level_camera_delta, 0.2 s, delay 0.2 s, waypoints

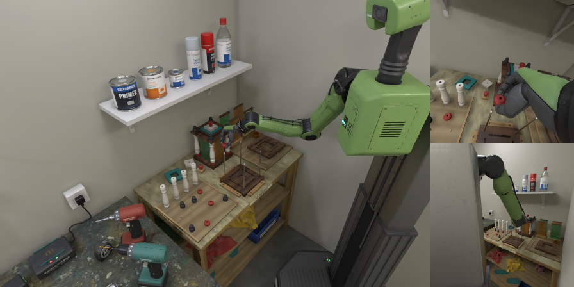R 12 811 1119, -30 95 -11, -52 -7 85, 19, tips 15 31 124, 24 65 126, 6 63 124, -10 38 58. Base. Camera 1067, -3 58 81, 100 5 0

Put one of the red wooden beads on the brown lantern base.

R498506493500500500485t502514496i499492498m499496499r500500500 B500500500
